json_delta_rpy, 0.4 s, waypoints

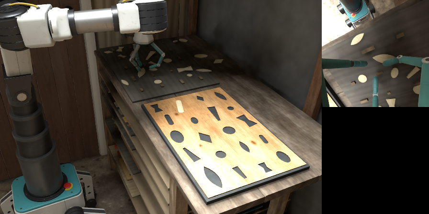R 513 14 29, -3 -3 -100, 84 55 -4, 47, tips 0 -30 168, 26 15 168, -26 15 168. Base. Camera 33 -1200 716, 35 75 -56, 91 -42 0

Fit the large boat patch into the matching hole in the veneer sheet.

{"arm": {"position": {"x": -2.0, "y": 35.0, "z": -18.0}, "rotation": {"roll": 0.3, "pitch": -0.3, "yaw": -0.1}, "thumb": {"thumb_x": 0.0, "thumb_y": -0.1, "thumb_z": 0.0}, "index": {"index_x": 0.1, "index_y": 0.0, "index_z": -0.1}, "middle": {"middle_x": 0.3, "middle_y": -0.3, "middle_z": 0.0}}}
